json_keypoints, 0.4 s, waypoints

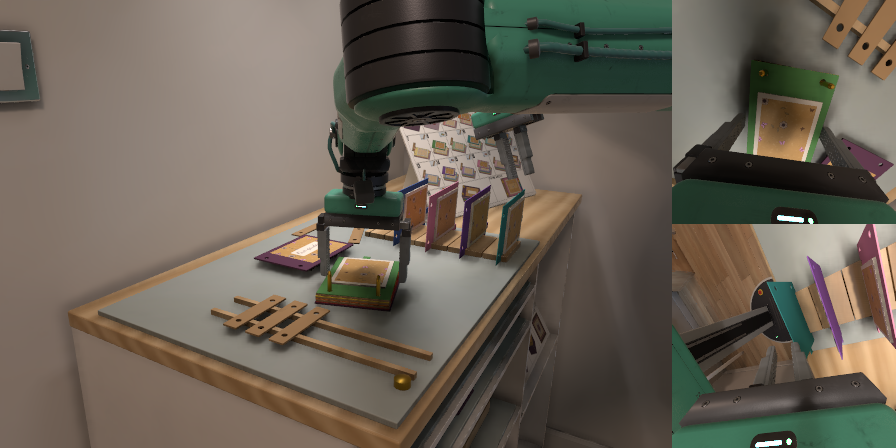R 401 10 156, -38 9 -92, 91 -14 -39, 22. L 522 315 34, -1 1 -100, 91 41 -1, 110. Base. Camera 94 936 335, 59 -76 -29, -79 -61 0
{"right": {"points": [445.7, -0.8, 267.0, 381.6, 12.6, 164.3, 419.6, 6.6, 148.2]}, "left": {"points": [523.1, 314.0, 153.8, 581.3, 341.1, 33.4, 462.7, 288.3, 34.2]}, "base": [0.0, 0.0, 0.000]}

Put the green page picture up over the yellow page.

{"right": {"points": [437.1, -0.4, 267.5, 380.7, 8.7, 159.9, 420.2, 4.4, 147.0]}, "left": {"points": [525.2, 319.5, 172.9, 582.2, 348.7, 52.3, 465.3, 291.6, 53.4]}, "base": [0.1, -0.2, 0.000]}
